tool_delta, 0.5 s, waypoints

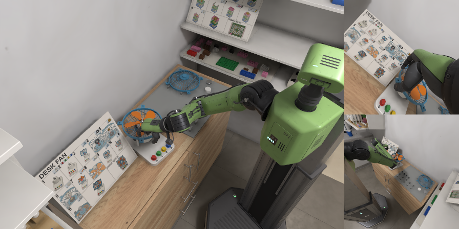R -104 992 751, -21 97 11, -90 -24 36, 34, tips 15 13 124, 15 80 125, 7 44 74, -10 40 66. Base. Camera 2041, 1 74 67, 100 -1 0

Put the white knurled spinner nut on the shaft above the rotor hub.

R499500499500500500499t500500500i500500500m500500500r500500500 B477504316
